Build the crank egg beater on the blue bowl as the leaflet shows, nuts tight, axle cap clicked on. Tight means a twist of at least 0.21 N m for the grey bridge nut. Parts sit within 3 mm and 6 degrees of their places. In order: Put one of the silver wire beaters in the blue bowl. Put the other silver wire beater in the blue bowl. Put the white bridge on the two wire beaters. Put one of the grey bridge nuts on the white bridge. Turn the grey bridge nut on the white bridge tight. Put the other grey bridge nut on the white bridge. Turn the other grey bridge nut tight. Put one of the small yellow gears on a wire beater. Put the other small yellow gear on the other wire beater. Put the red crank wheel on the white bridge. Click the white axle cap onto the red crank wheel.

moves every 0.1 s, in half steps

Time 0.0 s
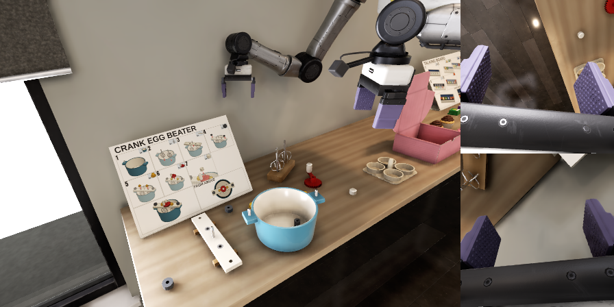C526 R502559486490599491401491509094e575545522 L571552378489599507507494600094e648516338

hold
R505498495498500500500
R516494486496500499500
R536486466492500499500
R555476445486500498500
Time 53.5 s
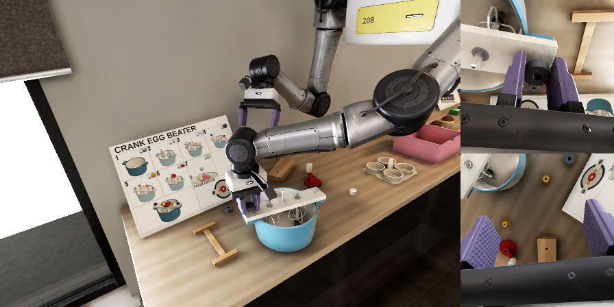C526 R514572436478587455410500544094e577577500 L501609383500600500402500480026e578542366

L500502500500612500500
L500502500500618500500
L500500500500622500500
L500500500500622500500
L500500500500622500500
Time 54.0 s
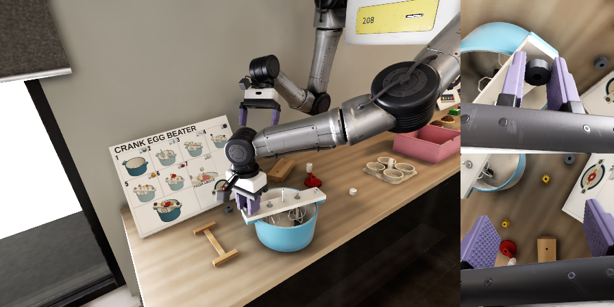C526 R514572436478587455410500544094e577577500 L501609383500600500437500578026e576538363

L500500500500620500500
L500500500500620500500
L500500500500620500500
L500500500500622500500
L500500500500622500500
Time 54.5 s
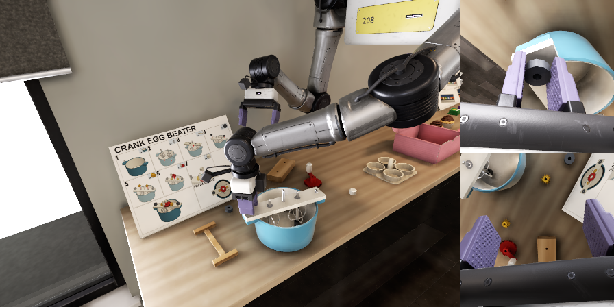C526 R514572436478587455410500544094e577577500 L501609383500600500542500591026e574534361

L500500500500622500500
L500500500500620500500
L500500500500622500500e498496498
L500500500500622500500
L500500498500620500500
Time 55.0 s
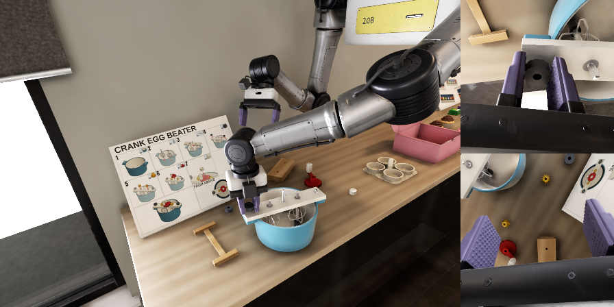C526 R514572436478587455410500544094e577577500 L501609383500600500600500503026e573532360

L500500498500622500500
L500500500500620500500
L500500500500622500500
L500500500500622500500
L500500498500622500500
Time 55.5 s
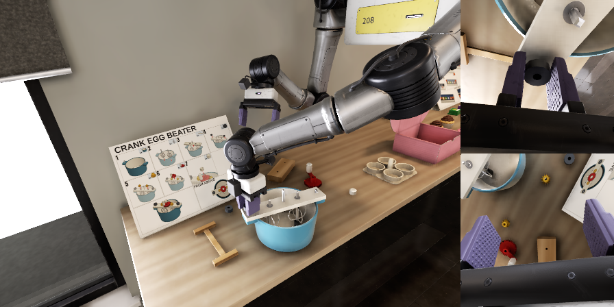C526 R514572436478587455410500544094e577577500 L501610383500600500547500412026e572529360

L500500498500614500512
L500500498500576500500
L500500500500534500500
L500500500500510500500
hold
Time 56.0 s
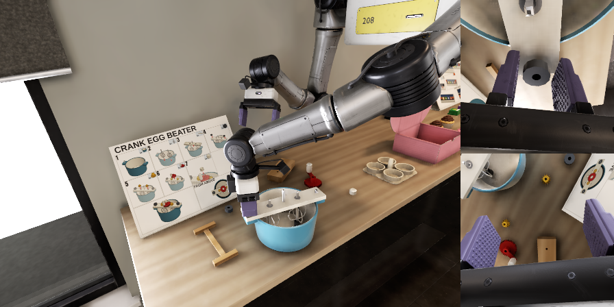C526 R514572436478587455410500544094e577577500 L501610383500600500502500400038e571528360

hold
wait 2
L498498500500466500500
L500500500500428500500
L500500500500400500500
L502500500500386500500
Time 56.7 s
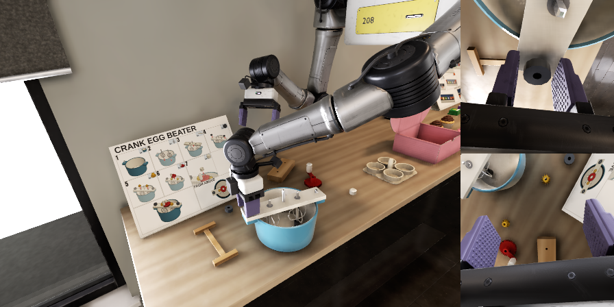C526 R514572436478587455410500544094e577577500 L501609383500600500545500411038e571529360

L500500500500380500500
L500502500500378500500e508514503
L500500500500378500500
L500500500500378500500
L500500500500378500500
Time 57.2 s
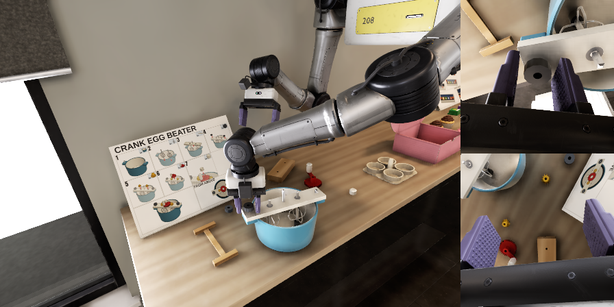C526 R515572436478587455410500544094e577577500 L501609383500600500600500501038e573532360

L500500502500380500500
L500500500500378500500
L500500500500378500500
L500500500500378500500
L500500500500378500500
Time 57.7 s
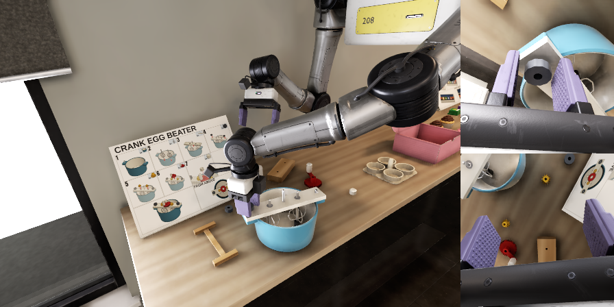C526 R514572436478587455410500544094e577577500 L501609383500600500543500590038e574534361

L500500500500378500500e509518509
L500500500500378500500
L500502502500378500500
L500500500500378500500
L500500500500378500500
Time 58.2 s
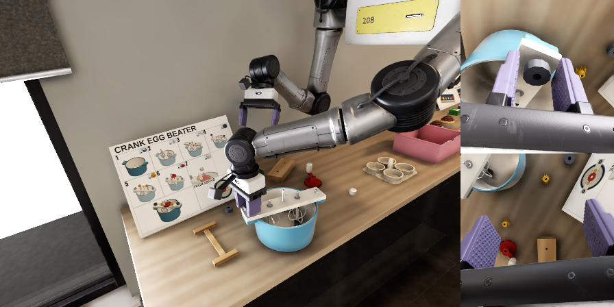C526 R514572436478587455410500544094e577577500 L501609383500600500438499578038e576538363

L500500500500378500500
L500502500500378498500
L500502500500378500500
L500500500500378500500
L500500500500388500462
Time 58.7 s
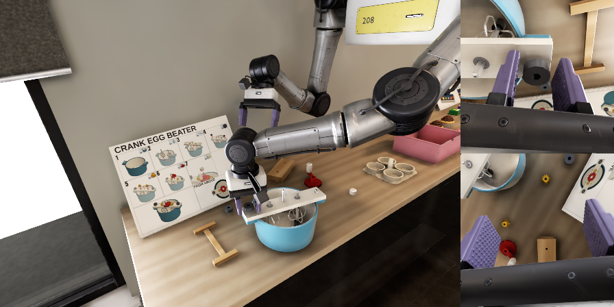C526 R514572436478587455410500544094e577577500 L501609383500600500402500478038e578541365

L500500500500428500500
L500498500500472500500
hold
hold
hold
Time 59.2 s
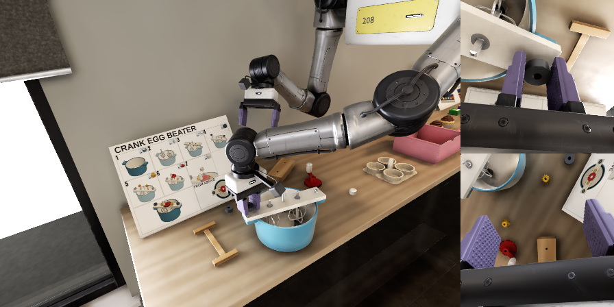C526 R514572436478587455410500544094e577577500 L501609383500600500415500448027e578542366

L500500498500506500500
L500500498500534500500
L500500498500568500500
L500500498500598500500
L500500498498614500500
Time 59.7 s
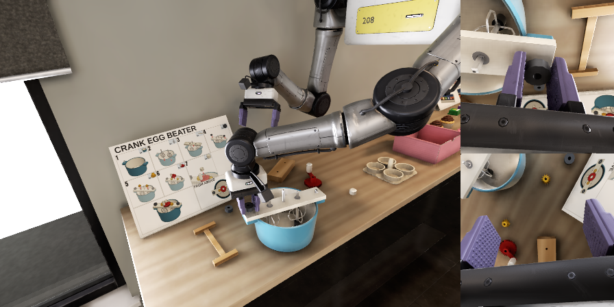C526 R515572436478587455410500544094e577577500 L501609383500600501401500490026e577541365

L500500498498620500500
L500500498500622500500
L500500498500622500500e495492497
L500500498500622500500
L498500498500622500500
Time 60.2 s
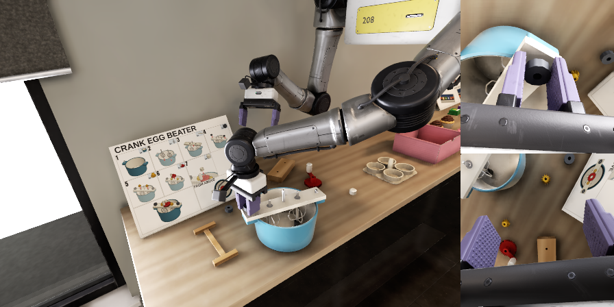C526 R514572436478587455410500544094e577577500 L501610383500600500446500584026e576538363

L498500498498622500500
L498500498498622502500
L498500498500622502500
L498500500500620500500
L498500500500620500500
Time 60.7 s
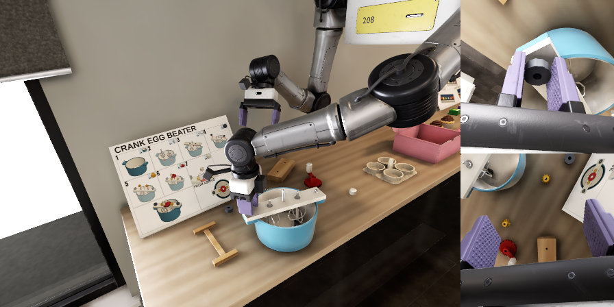C526 R515572436478587455410500544094e577577500 L501610383500600500551500586026e574534361

L498500500500622500500
L498500500500622500500
L498500500500622502500
L500500500500620502500
L500500500500620500500
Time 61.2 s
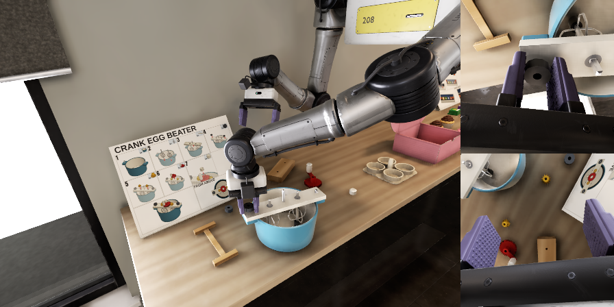C526 R514572436478587455410500544094e577577500 L501610383500600500600500492026e573531360

L500500500500622500500
L500500500500622500500
L500500500500620500500
L500500500500622500500
L500500500500614500511
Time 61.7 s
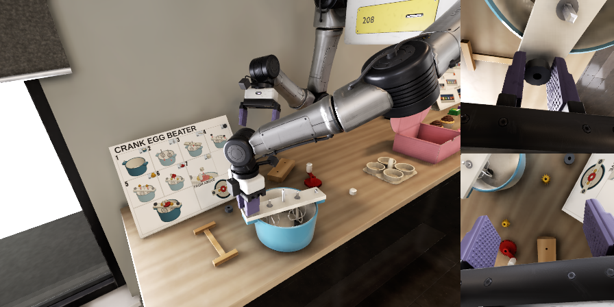C526 R514572436478587455410500544094e577577500 L501610383500600500537500407026e571529360

L500500500500576500500
L500500500500534500500
hold
hold
L500500500500500500500
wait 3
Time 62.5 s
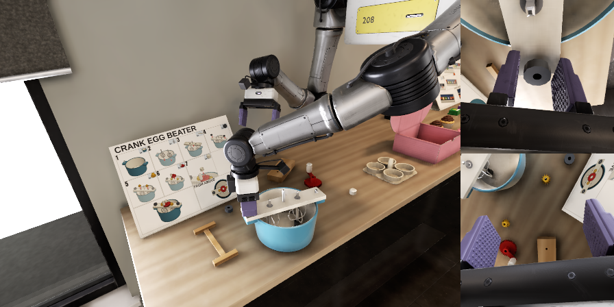C526 R514572436478587455410500544094e577577500 L501610383500600500502500400037e571528360

L500500500500466500500
L500500500500428500500e506512499
L500500500500400500500
L500500500500386500500
L500500500500380500500
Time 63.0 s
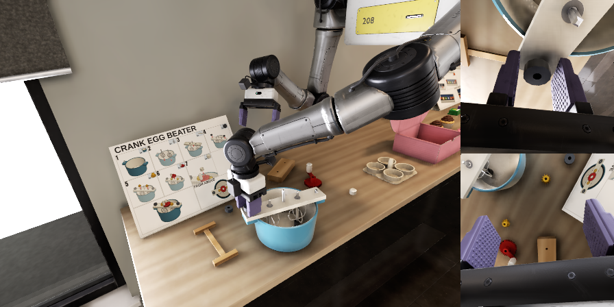C526 R515572436478587455410500544094e577577500 L501610383500600500563500423037e572530360

L500502500500380500500
L500500500500378500500
L500500500500378500500
L500500500500378500500
L500500500500378500500
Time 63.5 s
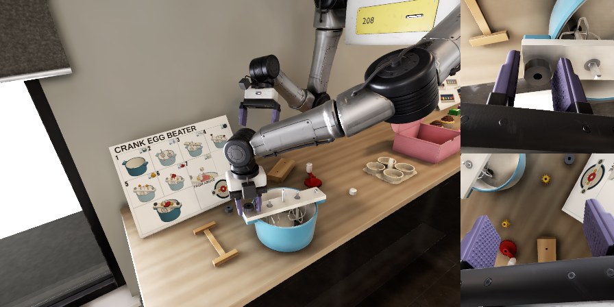C526 R514572436478587455410500544094e577577500 L501610383500600500597500523037e573532360

L500500500500378500500
L500500500500378500500
L500500500500378500500
L500500500500378500500e509516507
L500500500500378500500
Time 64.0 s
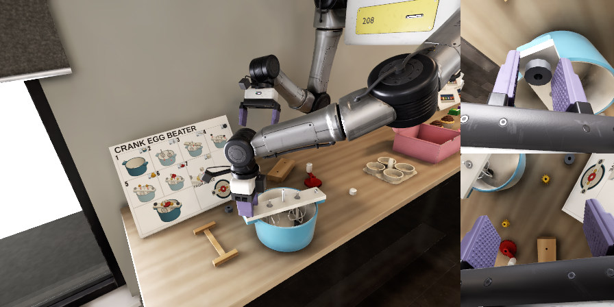C526 R514572436478587455410500544094e577577500 L501610383500600500522500598037e574535361

L500500502500378500500
L500500500498378500500
L500500500500380500500
L500502500500378500500
L500502500500378500500
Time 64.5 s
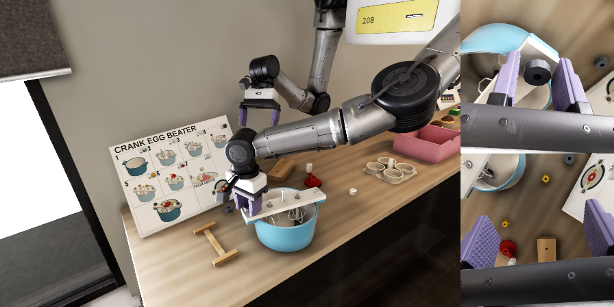C526 R514572436478587455410500544094e577577500 L501610383500600500422500563037e576538363

L500500500500378500500
L500500500500378500500
L500500500500378500500
L500500500500386500463e508516515
L500500500500428500500
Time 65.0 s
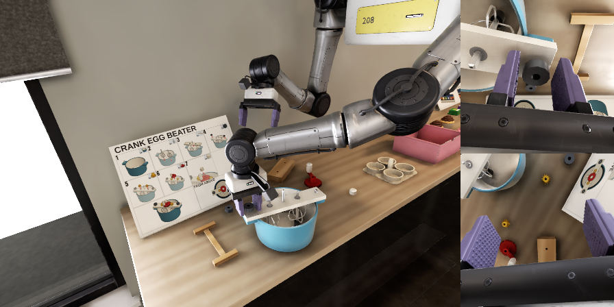C526 R514572436478587455410500544094e577577500 L501610383500600500409500459037e578542366

L500500502500474500500
L500500500500496500500
hold
hold
L500500498500506500500
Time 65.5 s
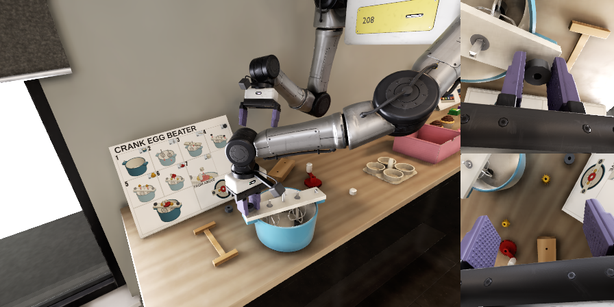C526 R514572436478587455410500544094e577577500 L501610383500600500414500448027e578542366

L500500498500534500500
L500500498500568500500
L500500498500598500500
L500500498500614500500
L500500498500620500500
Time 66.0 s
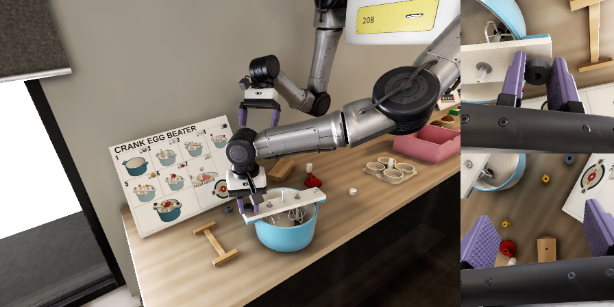C526 R515572436478587455410500544094e577577500 L501610383500600500401500512027e577540364

L500500498500620500500
L500500498498622500500
L500500498498620500500
L498500498500620500500
L498500498500622500500
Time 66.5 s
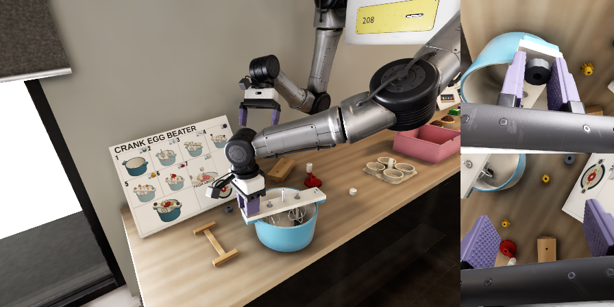C526 R515572436478587455410500544094e577577500 L501610383500600500466500594027e575536362

L498500498500622500500
L498500498500620502500
L498500500500620502500
L498500500500622500500
L498500500500622500500
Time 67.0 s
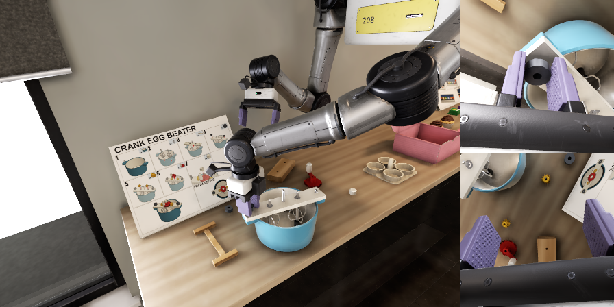C526 R515572436478587455410500544094e577577500 L501610383500600500569500572027e573533361

L498500500500622502500
L498500500500622502500e500498498
L500500500500620500500
L498500500500622502500
L500502500500622502500
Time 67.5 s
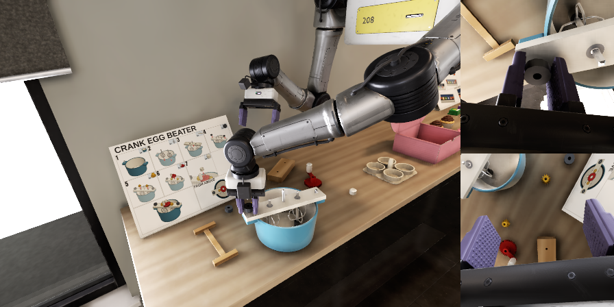C526 R514572436478587455410500544094e577577500 L501610383500600500595500470027e572531360

L500502500500622500500
L500500500500620500500
L500500500500620500500
L500500500500614500511
L500500500500576502500
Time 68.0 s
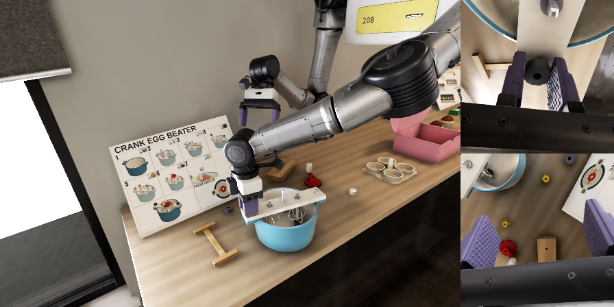C526 R514572436478587455410500544094e577577500 L501610383500600500518500402027e571529360

L500500500500536502500
hold
hold
hold
hold
hold
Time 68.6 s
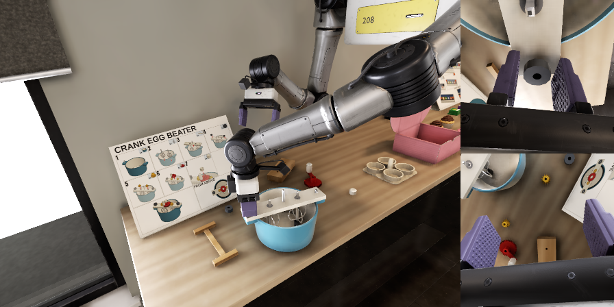C526 R514572436478587455410500544094e577577500 L501610383499600500502500400038e571528360

hold
L500500500500466500500
L500500500500428500500
L500502500500400498500
L500502500500386498500
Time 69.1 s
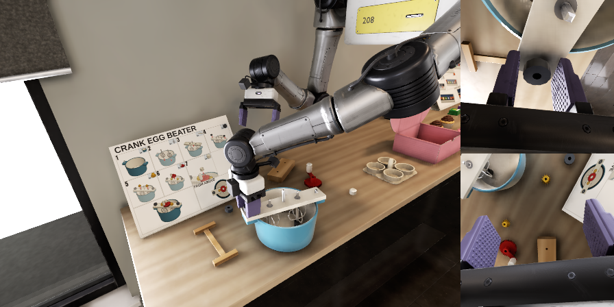C526 R514572436478587455410500544094e577577500 L501610383500600500554500416038e571529360

L500500500500380500500
L500500498500380500500
L500500498500378500500
L500500502500378500500e508514503
L500500500500378500500
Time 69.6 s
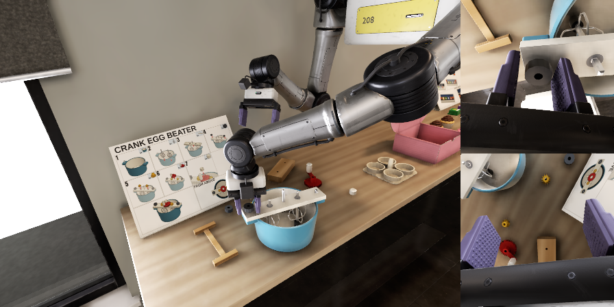C526 R514572436478587455410500544094e577577500 L501610383500600500599500511038e572531361

L502502500500378500500
L500500500500378500500
L500500500500378500500
L500500500500378500500
L500500500500376500500
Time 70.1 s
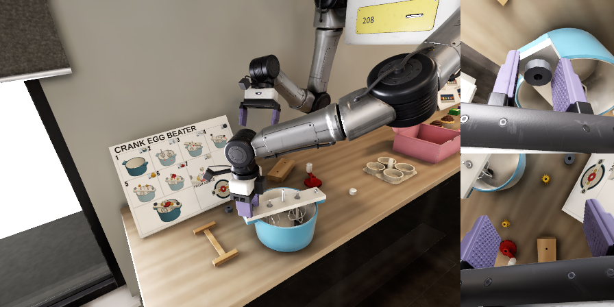C526 R514572436478587455410500544094e577577500 L501610383500600500533500595038e574534361

L500500500500378500500
L500500502500380500500
L500500502500378500500
L500500500500378500500e508518511
L500500500500378500500
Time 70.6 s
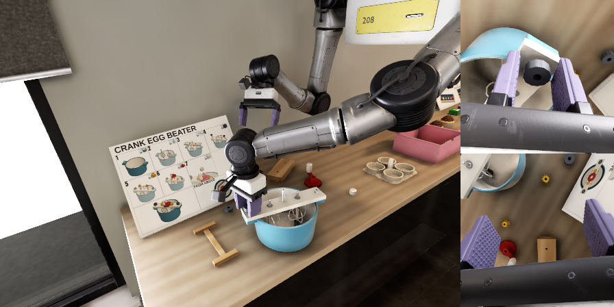C526 R514572436478587455410500544094e577577500 L501610383500600500429500571038e576537363

L500500500500378500500
L500500500500378500500
L500500500500378498500
L500500500500378500500
L500500500500388500462
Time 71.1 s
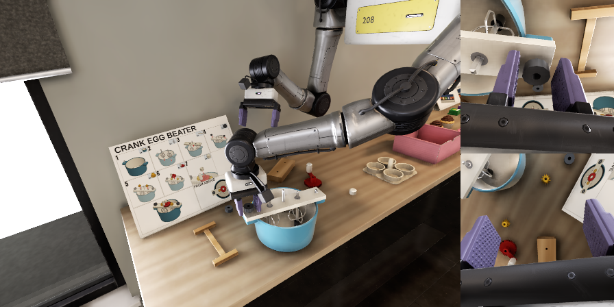C526 R514572436478587455410500544094e577577500 L501610383499600500405500468038e577541366

L502502500500428500500
L498500500500472500500
hold
hold
hold
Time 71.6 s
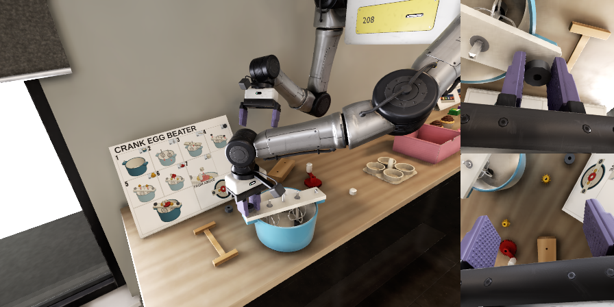C526 R515572436478587455410500544094e577577500 L501610383500600500415500448027e578542367

L500500500500506500500
L500500500500536500500
L500500500500568500500
L500500500500596500500
L500500500500612500500
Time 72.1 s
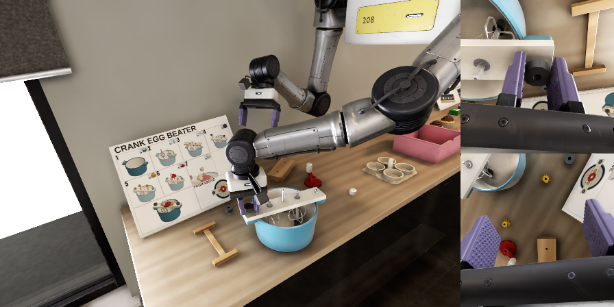C526 R514572436478587455410500544094e577577500 L501610383500600500400500500027e577540365

L500500500500620500500
L500500500500622500500
L500500500500622500500
L500500500500620502500
L500500500500622502500
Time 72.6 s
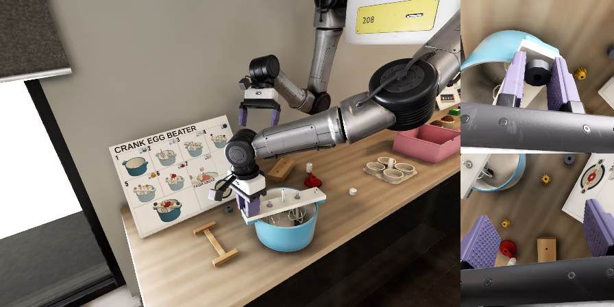C526 R514572436478587455410500544094e577577500 L501610383500600500456500590027e575537363

L500500500500622500500
L500500500500620500500
L500500500500620500500e497494496
L500500500500622500500
L500500498500622500500
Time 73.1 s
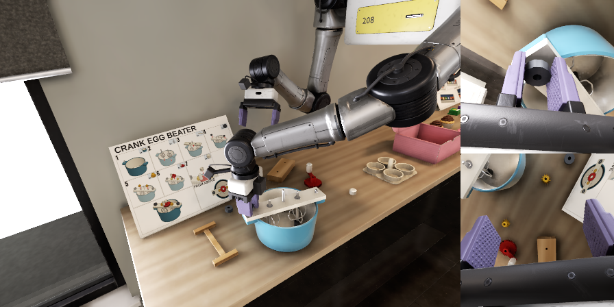C526 R514572436478587455410500544094e577577500 L501610383500600500561500579027e574534362

L500500498500622500500
L500500498500620500500
L500500498500620500500
L500500498500622500500
L500500498500622500500
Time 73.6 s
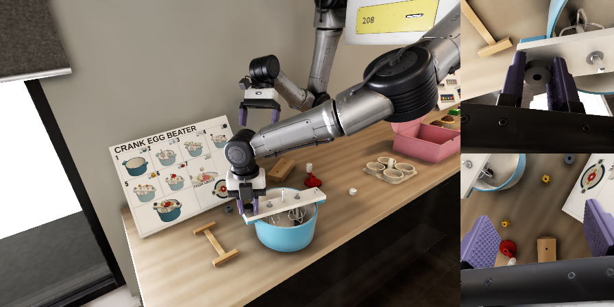C526 R514572436478587455410500544094e577577500 L501610383500600500598500480027e572531361

L500500498500620502500
L500500498500622502500
L500500498500622500500
L498500498500620500500
L498500498500612500511
